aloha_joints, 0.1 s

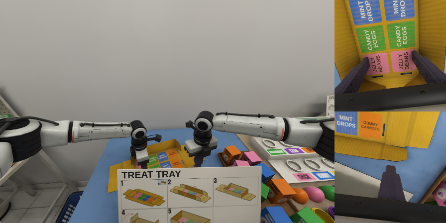R joints 87 31 -101 93 90 -81 42, 459 -142 872, -7 -3 -100, 34 -94 0, 0. L joints 86 24 -111 83 90 -68 -10, 494 122 815, 0 0 -100, -94 -34 0, 102. Torso joints 386. Base. Camera 155 0 1377, 84 0 -54, 0 -100 0
[1.508, 0.421, -1.930, 1.447, 1.563, -1.186, -0.183, 0.80, 1.523, 0.542, -1.764, 1.616, 1.572, -1.414, 0.730, 0.00, 0.386, 0.000, 0.000, 0.000]

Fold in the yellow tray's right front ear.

[1.469, 0.407, -1.946, 1.415, 1.545, -1.149, -0.193, 0.80, 1.468, 0.552, -1.812, 1.624, 1.479, -1.301, 0.751, 0.00, 0.387, 0.000, 0.000, 0.000]
